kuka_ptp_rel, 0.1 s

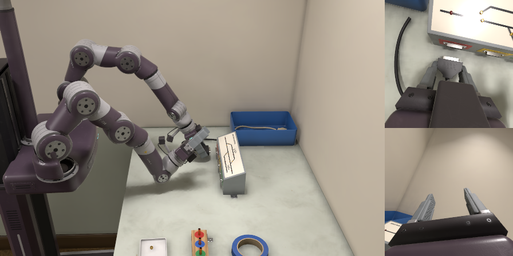R joints -24 43 85 28 10 -108 144, 551 -16 225, 74 14 66, -17 -91 38, 72. L joints -5 24 61 64 -36 3 38, 567 150 38, 49 -1 -87, -3 -100 -1, 54. Torso joints 696. Base. Camera 404 -1249 958, 7 86 -50, 100 -8 0

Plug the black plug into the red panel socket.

L: PTP_REL {A1 0.03, A2 0.55, A3 -0.62, A4 0.07, A5 0.16, A6 -0.01, A7 -0.19}
L: GRIP(43.9)
